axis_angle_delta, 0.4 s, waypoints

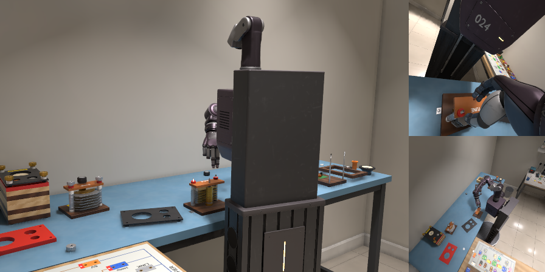R 256 16 154, -1 -2 -100, -88 48 0, 31, tips 13 17 105, 20 61 105, 6 61 106, -8 34 56, -18 33 50. Base. Camera -955 575 455, 91 -38 -15, -39 -92 1

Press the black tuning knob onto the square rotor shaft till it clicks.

position: 0.0 0.0 0.0; gripper: 3.1; thumb: 0.0 0.0 0.0; index: 0.0 0.0 0.0; middle: 0.0 0.0 0.0; ring: 0.0 0.0 -0.1; little: 0.0 0.0 0.0
base: 0.4 -6.2 7.1
